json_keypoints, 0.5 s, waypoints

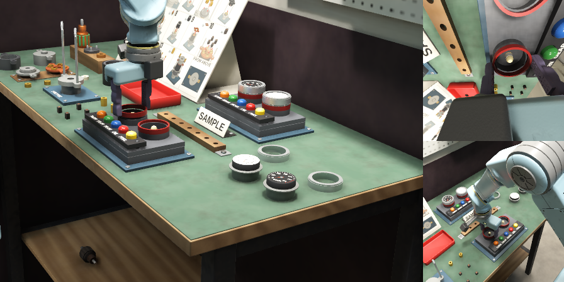R 518 30 61, 0 0 -100, -99 -16 0, 57. Camera -102 -1146 496, 52 78 -36, 84 -55 3
{"arm": {"points": [517.8, 29.8, 180.9, 556.0, 36.0, 60.9, 479.9, 23.4, 60.8]}}

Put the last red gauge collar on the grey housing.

{"arm": {"points": [517.3, 30.2, 176.9, 554.1, 35.4, 57.0, 481.6, 24.0, 56.7]}}
